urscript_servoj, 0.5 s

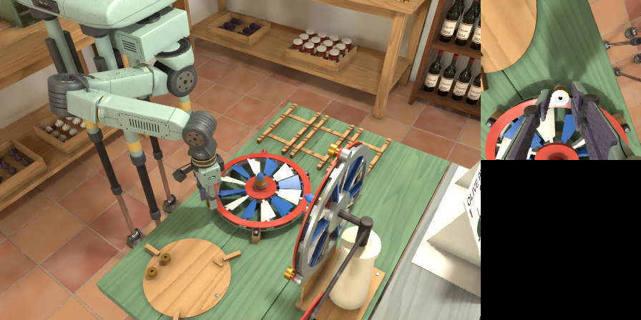R joints 102 108 -86 123 -73 83 140, 540 -248 72, 0 0 -100, -87 50 0, 31. Torso joints 617. Base. Camera 1052 -776 907, -44 58 -69, 82 56 -5
servoj([1.7744, 1.8922, -1.5082, 2.1402, -1.2712, 1.4488, 2.4480])
rq_move(189)
set_torso([0.617])
set_base([0.000, 0.000, 0.0000])

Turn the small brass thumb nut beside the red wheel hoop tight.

servoj([1.7696, 1.8088, -1.4650, 2.1396, -1.3167, 1.5257, 1.7405])
